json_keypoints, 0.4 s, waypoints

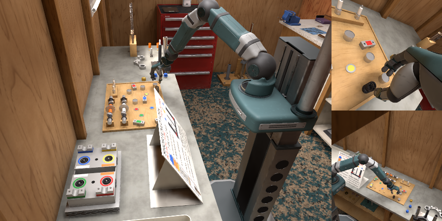R 451 -511 96, 0 0 -100, 59 -81 0, 39, tips 15 20 124, 24 74 125, 7 74 125. Base. Camera 533 873 846, -8 -81 -58, -100 9 2
{"arm": {"points": [450.5, -511.1, 216.3, 433.1, -487.0, 96.3, 468.1, -535.1, 96.3], "thumb": [14.8, 19.8, 124.0], "index": [23.9, 73.9, 125.1], "middle": [6.7, 74.5, 125.0]}, "base": [0.0, 0.0, 0.000]}

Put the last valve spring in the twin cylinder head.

{"arm": {"points": [448.0, -506.7, 168.9, 430.5, -482.5, 49.0, 465.5, -530.8, 48.9], "thumb": [14.9, 19.6, 124.0], "index": [23.8, 74.0, 125.0], "middle": [6.7, 74.6, 125.0]}, "base": [0.0, 0.0, 0.001]}
